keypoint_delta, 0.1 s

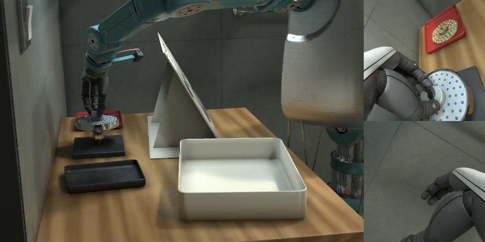R 369 416 1940, -36 84 41, -21 -50 84, 70, tips 15 4 125, 21 89 125, 4 90 125. L -225 357 1448, 0 100 -1, 53 -1 -85, 21, tips 16 -29 124, 21 -66 125, 4 -64 124. Base. Camera 465, -1 26 97, 100 2 0

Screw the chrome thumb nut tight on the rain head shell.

R500500500499497503501502496t500500499i500500500m500500500 L500500499486500510515500491t501484495i499513496m501505498
